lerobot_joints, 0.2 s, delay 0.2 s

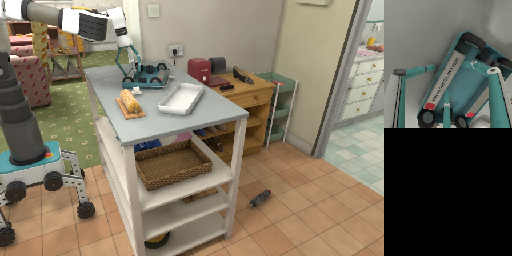R joints 80 32 -89 110 65 -92 109, 598 -85 807, 16 -10 -98, 84 -51 19, 80, tips 0 -44 199, 44 18 200, -44 21 200. Torso joints 298. Base. Camera 220 -1461 1245, 42 77 -49, 88 -47 2
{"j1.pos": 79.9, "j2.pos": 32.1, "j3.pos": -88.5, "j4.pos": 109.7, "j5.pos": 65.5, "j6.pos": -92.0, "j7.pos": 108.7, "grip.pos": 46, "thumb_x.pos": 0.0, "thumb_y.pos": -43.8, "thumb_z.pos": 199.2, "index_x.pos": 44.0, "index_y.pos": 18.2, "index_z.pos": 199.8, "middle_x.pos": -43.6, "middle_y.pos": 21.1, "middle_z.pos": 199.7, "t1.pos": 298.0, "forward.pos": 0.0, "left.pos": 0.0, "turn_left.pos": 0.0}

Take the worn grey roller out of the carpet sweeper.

{"j1.pos": 79.7, "j2.pos": 32.0, "j3.pos": -88.6, "j4.pos": 110.0, "j5.pos": 65.3, "j6.pos": -91.9, "j7.pos": 109.0, "grip.pos": 33, "thumb_x.pos": 0.0, "thumb_y.pos": -44.2, "thumb_z.pos": 199.4, "index_x.pos": 33.2, "index_y.pos": 19.1, "index_z.pos": 198.8, "middle_x.pos": -35.0, "middle_y.pos": 15.4, "middle_z.pos": 198.8, "t1.pos": 297.9, "forward.pos": 0.0, "left.pos": 0.2, "turn_left.pos": 0.0}
